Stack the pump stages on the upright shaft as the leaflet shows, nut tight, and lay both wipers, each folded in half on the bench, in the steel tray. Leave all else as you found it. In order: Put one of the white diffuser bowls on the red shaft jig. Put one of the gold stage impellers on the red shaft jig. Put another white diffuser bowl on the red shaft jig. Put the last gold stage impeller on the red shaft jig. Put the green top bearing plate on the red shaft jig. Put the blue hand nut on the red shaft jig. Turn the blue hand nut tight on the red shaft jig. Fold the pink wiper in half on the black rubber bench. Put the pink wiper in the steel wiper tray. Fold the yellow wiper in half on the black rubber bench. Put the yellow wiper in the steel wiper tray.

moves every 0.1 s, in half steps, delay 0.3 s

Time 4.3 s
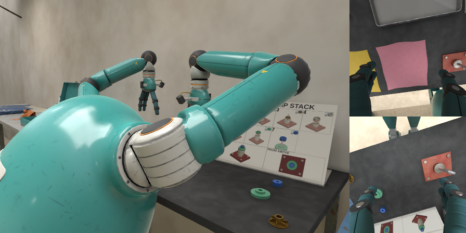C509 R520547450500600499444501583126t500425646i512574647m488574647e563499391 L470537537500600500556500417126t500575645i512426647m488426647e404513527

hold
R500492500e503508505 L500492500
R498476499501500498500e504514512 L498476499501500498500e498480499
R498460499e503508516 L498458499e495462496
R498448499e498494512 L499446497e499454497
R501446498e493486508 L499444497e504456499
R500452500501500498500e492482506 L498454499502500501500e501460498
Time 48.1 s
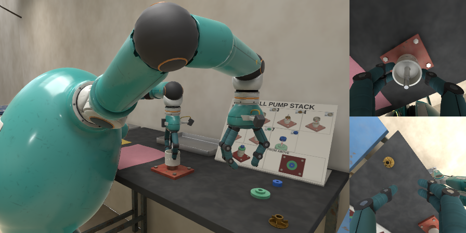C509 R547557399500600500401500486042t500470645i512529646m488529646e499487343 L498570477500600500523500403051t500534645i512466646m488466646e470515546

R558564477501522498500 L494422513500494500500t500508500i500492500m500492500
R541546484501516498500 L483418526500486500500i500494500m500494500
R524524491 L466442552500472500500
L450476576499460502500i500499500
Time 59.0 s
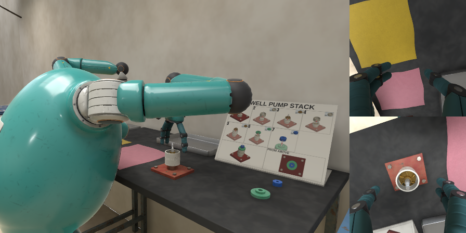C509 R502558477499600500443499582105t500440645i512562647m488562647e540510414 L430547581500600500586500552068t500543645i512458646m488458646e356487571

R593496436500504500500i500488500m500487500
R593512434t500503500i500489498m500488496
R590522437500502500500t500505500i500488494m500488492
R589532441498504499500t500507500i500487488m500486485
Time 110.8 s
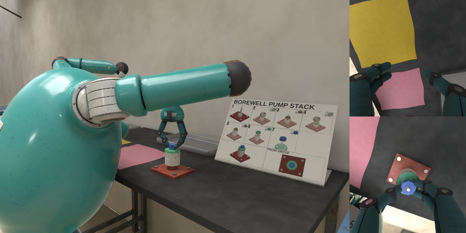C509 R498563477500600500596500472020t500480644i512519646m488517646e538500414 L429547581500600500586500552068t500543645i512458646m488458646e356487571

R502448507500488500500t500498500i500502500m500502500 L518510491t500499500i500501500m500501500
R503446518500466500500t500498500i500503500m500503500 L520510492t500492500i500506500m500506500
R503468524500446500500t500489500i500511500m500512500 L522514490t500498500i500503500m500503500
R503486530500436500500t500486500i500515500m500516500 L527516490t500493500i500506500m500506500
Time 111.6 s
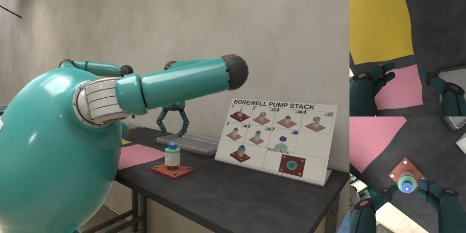C509 R499553483500600500598500520048t500467645i512532647m488531646e537497419 L438552578500600500586500551050t500533645i512467647m488467647e363490577

R503500530500434500500t500499501 L527516488
R503500528500434500500e496508524 L527514488
R503502528501432498500e494504525 L527514488
R503500528501432498500 L527514488500502500500
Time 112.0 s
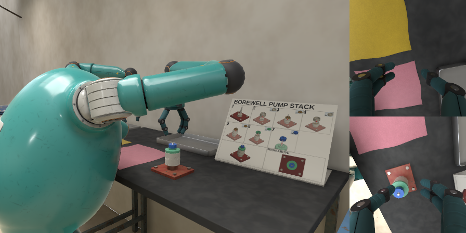C509 R500553491500600500572500570053t500464645i512535647m488535646e537500425 L444556574500600500586500551054t500536645i512465646m488465646e369493580

R501502528500434500500 L525516487
R501506528500434500500 L527518488
R502506526501432498500 L527516488
R503508524501432498500 L527514488
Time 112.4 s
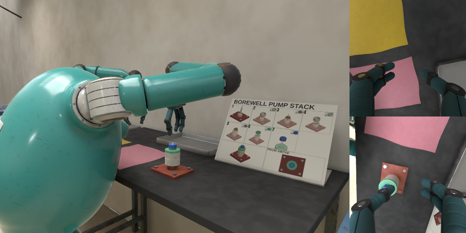C509 R500553496500600500535500594054t500464646i512535647m488535646e535502431 L449558572500600500586500550054t500536645i512465646m488465646e376496584

R503510522500434500500 L525514487
R501512521500434500500 L525516487
R502514520501432498500 L527516488500502500500
R502516520501432498500 L527516488
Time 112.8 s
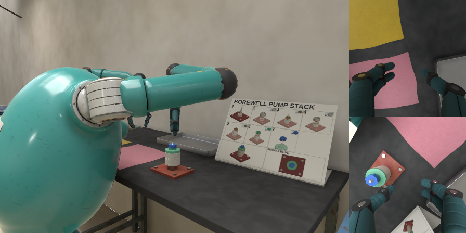C509 R501555502499600500480500598054t500464646i512535647m488535646e534505436 L456562569500600500586500551054t500536645i512465646m488465646e383500586

R503518518500432500500e496508513 L527514488
R501520515500434500500 L525514487
R502522513501434498500 L525516487
R502526513501432498500 L527516488
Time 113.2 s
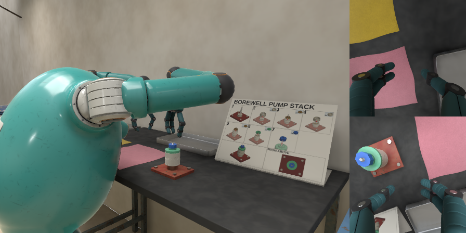C509 R501558506500600500440500580054t500464646i512535647m488535646e533508439 L461565567500600500587500550054t500536645i512465646m488465646e390504588

R502526513500432500500 L527516488e531506502
R501526511500432500500 L525516487e529506501
R501528511500434500500 L525514489500502500500
R501530511501432498500 L522514490
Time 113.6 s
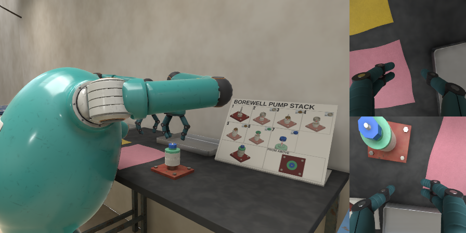C509 R501563509500600500409500541054t500464646i512535647m488535646e533512441 L467569564500600500587501550054t500536645i512465646m488465646e397506589

R501528511501432498500 L520510492
R501528511500434500500 L516508490
R501526511500436500500 L513508494
R501522509500446500500 L512506496
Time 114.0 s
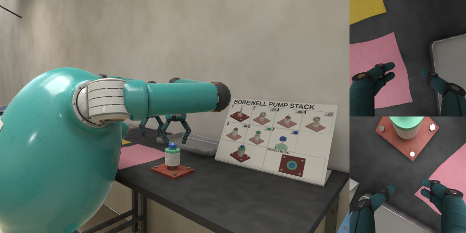C509 R501570511500600500401500486054t500464646i512535647m488535646e532516443 L472571562499600500587501549054t500536645i512465646m488465646e402509589

R502516507500460500500 L509504497
R501508503500480500500
L500502500
R498500499
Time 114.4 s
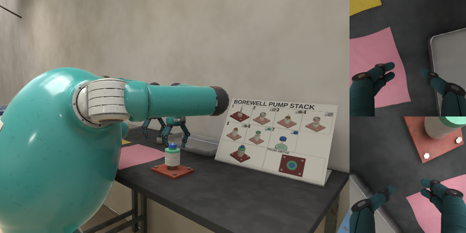C509 R502574513500600500411499454054t500464646i512535647m488535646e531519444 L474573561500600500587501549054t500536645i512465646m488465646e405510589

hold
B499500501
B493497510
B482491527
B470484545
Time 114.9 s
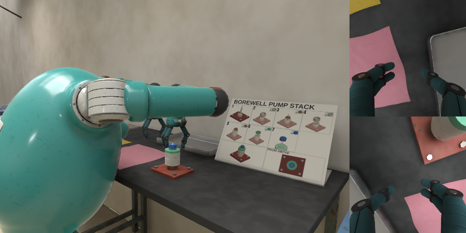C509 R501575513500600500412500452054t500464646i512535647m488535646e531519445 L474573561500600500587501549054t500536645i512465646m488465646e405510589

R496496494503498499500 L494494492503500499500 B461479557
B458477561
R501500498 B460479558
B468483547
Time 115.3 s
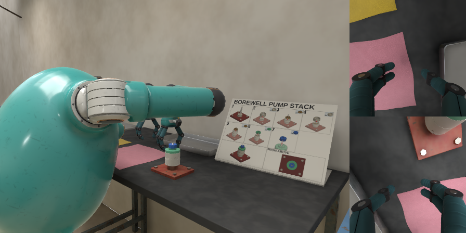C509 R490575512500600499417499444054t500464646i512535647m488535646e524519447 L458573558500600499582501557055t500536645i512465646m488465646e382510576

B479489531
hold
hold
hold
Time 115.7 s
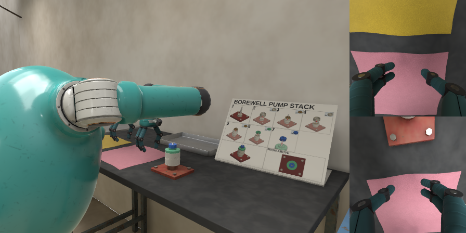C509 R469574507500600500428500430054t500464646i512535647m488535646e516519449 L430572546500600501571500570055t500536645i512465646m488465646e357510556

hold
hold
hold
hold
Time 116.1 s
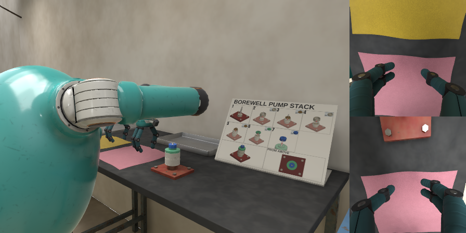C509 R470575508500600500428500430054t500464646i512535647m488535646e516519449 L431573547500600500571500570055t500536645i512465646m488465646e357510556

hold
hold
R499504497 L499504497
R495522496 L499522496
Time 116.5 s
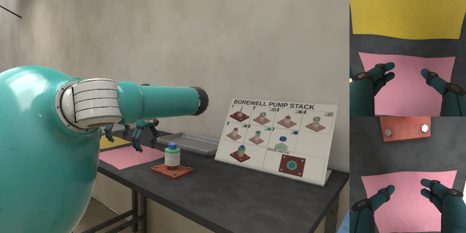C509 R470575507500600500428500430054t500464646i512535647m488535646e516519449 L431573547500600500571500570055t500536645i512465646m488465646e357510556

R492542493500502500500 L498542493500502500500
R492548493 L498550493
R495544496 L497546495
R498534499 L499534497
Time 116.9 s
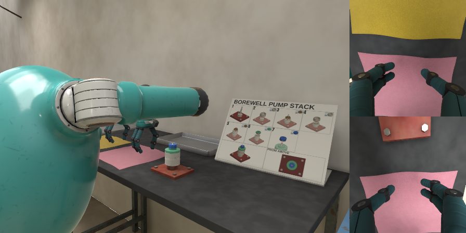C509 R469578507500600500428500430054t500464646i512535647m488535646e516522449 L431576546500600500571500570055t500536645i512465646m488465646e357512556

R500522500 L500522500
R502510501
L500506500
hold
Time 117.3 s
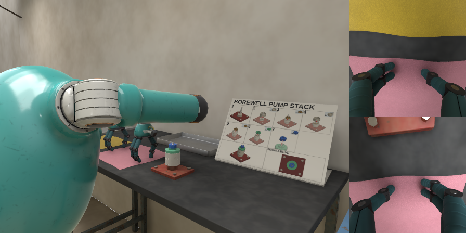C509 R468586506500600500428500431054t500464646i512535646m488535646e516526448 L430585545500600500572500570055t500536645i512465646m488465646e358516556

hold
R500504500t500509500i500492501m500492501 L501504503t500492501i500508501m500508501
R500502500501498498500t500512500i500489501m500489501 L501502503500498500500t500489501i500511501m500511501
Rt500513499i500488500m500488500 Lt500488500i500512500m500512500
Rt500513500i500500499m500487500 L501502503501500498500t500487500i500513500m500513500
